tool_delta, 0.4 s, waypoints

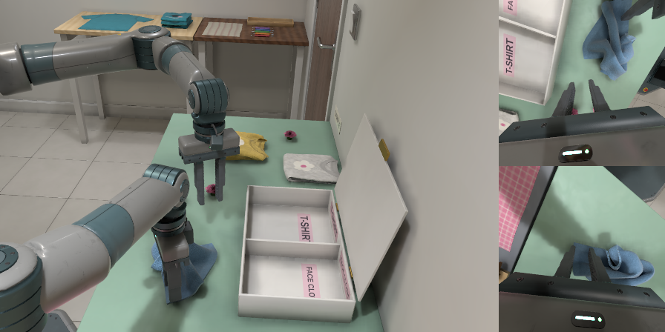R -133 701 622, 0 100 0, -37 0 93, 33. L -71 621 834, 0 100 0, -92 0 -40, 34. Base. Camera 723, 2 54 84, 100 -4 0

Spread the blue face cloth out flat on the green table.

R500500504501499500494 L500500500 B500500500
